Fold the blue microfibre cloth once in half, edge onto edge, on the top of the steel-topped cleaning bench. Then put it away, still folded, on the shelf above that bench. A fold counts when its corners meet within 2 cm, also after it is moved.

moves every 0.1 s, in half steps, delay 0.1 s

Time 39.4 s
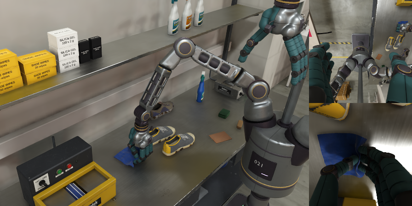C531 R491833627497600502578504438003t500478731i537504733m500509735r463501733e549652655 L620621530501600500426500568202t500620732i537383734m500383734r463383734e716588547

hold
R501482501
R500464506
R492448511
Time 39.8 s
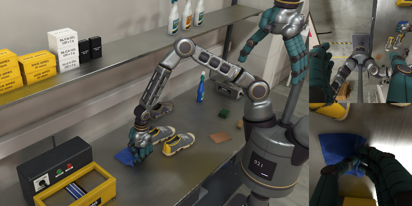C531 R491832627497600502578503438003t500478731i537504733m500509735r463501733e549652656 L620621530501600500426500568202t500620732i537383734m500383734r463383734e716588547

R482442519
R468448527
R457464536500498500500
R453492540
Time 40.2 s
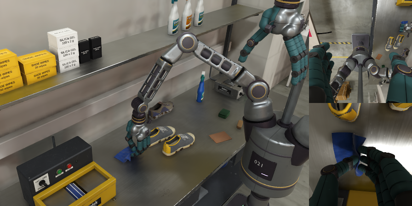C531 R486821632497600502579503438003t500478731i537504733m500509735r463501733e553647660 L620621530501600500426500568202t500620732i537383734m500383734r463383734e716588547

R451512539500496500500
R458530535
R467536529
R478534520
